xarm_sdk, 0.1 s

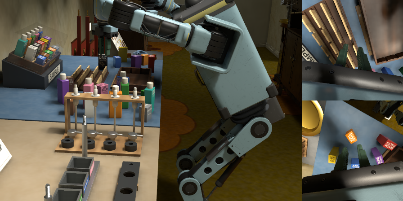R 329 -372 163, 1 0 -100, -61 79 -1, 24. L 497 -28 130, 0 0 -100, -83 56 0, 24. Base. Camera 262 1824 525, 1 -95 -31, -100 -3 4
right.set_servo_cartesian([328.7, -372.1, 163.2, -179.6, 0.3, -142.5])
right.set_gripper_position(187)
left.set_servo_cartesian([497.3, -28.4, 130.1, 180.0, -0.3, -124.3])
left.set_gripper_position(186)
base.move(0.0, 0.0, 0.0)

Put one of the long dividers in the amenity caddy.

right.set_servo_cartesian([359.6, -352.2, 162.1, -179.3, 0.0, -134.5])
left.set_servo_cartesian([521.9, -23.8, 113.6, 179.9, -0.3, -113.2])
base.move(0.1, 0.2, 0.0)
